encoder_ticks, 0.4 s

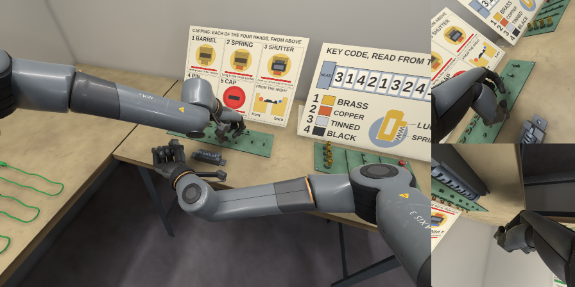R joints 64 25 -95 99 -37 -52 -42, 529 190 917, 81 37 45, 16 61 -78, 0, tips 38 63 102, 25 42 64, 6 40 65, -13 37 59. L joints 96 54 -106 107 67 -30 48, 601 11 860, 0 0 -100, -74 68 0, 5, tips 17 -31 108, 25 -61 109, 6 -44 75, -13 -40 66. Torso joints 566. Base. Head 6 46. Camera 131 8 1322, 69 7 -72, 10 -99 0
2773,2333,969,3170,1624,1458,1571,0,38,63,102,25,42,64,6,40,65,-13,37,59,3138,2658,843,3269,2806,1705,2593,5,17,-31,108,25,-61,109,6,-44,75,-13,-40,66,566,0,0,2048,2113,2572

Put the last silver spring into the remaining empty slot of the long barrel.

2773,2333,969,3170,1624,1458,1571,0,37,64,102,25,42,64,6,40,65,-13,37,60,3105,2581,852,3185,2789,1713,2601,5,17,-31,108,25,-62,109,6,-44,74,-13,-40,66,566,0,0,2048,2113,2572
